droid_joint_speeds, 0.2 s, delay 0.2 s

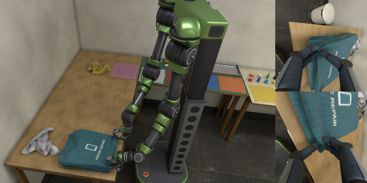R joints -57 19 43 5 -57 70, 411 158 830, 62 -7 -78, 74 -27 61, 2, tips 0 -8 142, 12 10 145, -12 12 145. L joints 46 -5 57 102 -57 51, 448 372 831, 61 -10 -79, 77 -15 62, 0, tips 0 5 141, 12 -11 146, -12 -12 145. Torso joints 838. Base. Camera 352 1137 2113, -6 -76 -65, -100 4 5

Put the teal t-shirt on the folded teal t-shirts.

[-0.05, -0.04, 0.05, -0.01, -0.01, 0.06, 1.00, 0.000, 0.000, 0.000, 0.000, 0.000, 0.000, 0.000, 0.000, 0.000, 0.09, -0.03, 0.02, -0.06, -0.07, 0.00, 1.00, 0.000, 0.000, 0.000, 0.000, 0.000, 0.000, 0.000, 0.000, 0.000, 0.000, 0.000, 0.000, 0.00]
